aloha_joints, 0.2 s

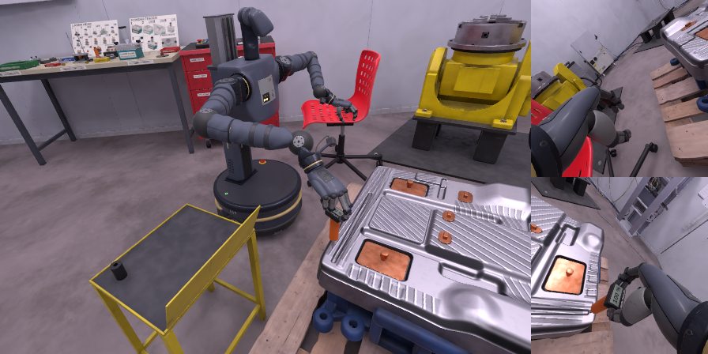R joints 90 67 -96 79 59 -50 50, 648 -517 644, 13 -5 -99, 90 -41 14, 48, tips 16 15 124, 24 78 126, 6 78 126, -10 43 56, -22 42 51. L joints 55 89 -91 142 -1 -66 100, 419 349 571, 32 9 -94, -91 -26 -34, 42, tips 15 -19 125, 23 -75 125, 6 -75 125, -10 -40 66, -21 -39 60. Torso joints 354. Base. Camera 832 -1124 1174, -47 69 -54, 85 52 -8
[0.962, 1.546, -1.584, 2.473, -0.024, -1.159, 1.742, 0.43, 0.015, -0.019, 0.125, 0.023, -0.075, 0.125, 0.006, -0.075, 0.125, -0.010, -0.040, 0.066, -0.021, -0.039, 0.060, 1.574, 1.175, -1.672, 1.382, 1.024, -0.874, 0.868, 0.50, 0.016, 0.015, 0.124, 0.024, 0.078, 0.126, 0.006, 0.078, 0.126, -0.010, 0.043, 0.056, -0.022, 0.042, 0.051, 0.354, 0.000, 0.000, 0.000]

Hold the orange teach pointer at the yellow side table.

[0.962, 1.547, -1.584, 2.474, -0.025, -1.159, 1.742, 0.44, 0.015, -0.018, 0.125, 0.023, -0.075, 0.125, 0.006, -0.075, 0.125, -0.010, -0.040, 0.066, -0.021, -0.039, 0.060, 1.629, 1.239, -1.634, 1.427, 1.056, -0.956, 0.816, 0.34, 0.016, 0.030, 0.122, 0.023, 0.071, 0.125, 0.006, 0.070, 0.124, -0.010, 0.043, 0.056, -0.022, 0.042, 0.051, 0.354, 0.000, 0.000, 0.000]
